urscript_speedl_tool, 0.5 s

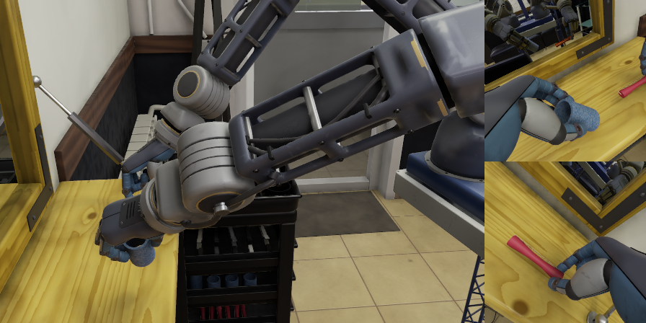R -170 407 710, 1 98 -19, -100 0 -6, 4, tips 13 29 104, 13 52 105, 5 38 53, -8 35 48. L -138 355 525, -3 86 51, 100 1 3, 29, tips 13 -18 105, 18 -60 106, 3 -60 105, -10 -53 102. Camera 457, 0 42 91, 100 0 0

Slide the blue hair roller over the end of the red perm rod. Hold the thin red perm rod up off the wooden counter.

speedl(in_tool([0.016, 0.028, -0.066, 0.02, 0.00, -0.09]), a=5) # right
rq_move(255) # right
set_thumb([0.000, 0.000, 0.000]) # right
set_index([0.000, 0.000, 0.000]) # right
set_middle([0.000, 0.000, 0.000]) # right
set_ring([0.000, 0.000, 0.000]) # right
speedl(in_tool([0.028, -0.030, 0.001, 0.06, 0.71, -0.11]), a=5) # left
rq_move(211) # left
set_thumb([0.000, 0.000, 0.000]) # left
set_index([-0.001, 0.002, 0.000]) # left
set_middle([0.000, 0.000, 0.000]) # left
set_ring([0.000, 0.000, 0.000]) # left
